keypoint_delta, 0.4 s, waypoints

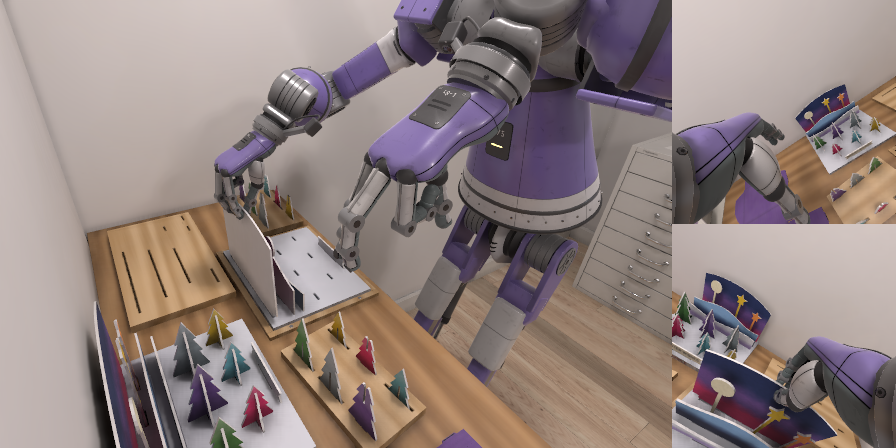R -161 355 631, -5 99 -9, -85 -9 -52, 0, tips 16 39 124, 23 53 125, 7 53 125, -10 44 56. L 65 201 319, 0 100 0, 84 0 54, 96, tips 15 12 123, 23 -106 124, 6 -106 125, -10 -41 66. Base. Camera 1337, 1 52 86, 100 -3 0

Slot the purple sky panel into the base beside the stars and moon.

R517499474498500513490499508t500497500i500502500m500503500r500500500 L500500500t500500500i499500500m500500500r500500500 B500500500
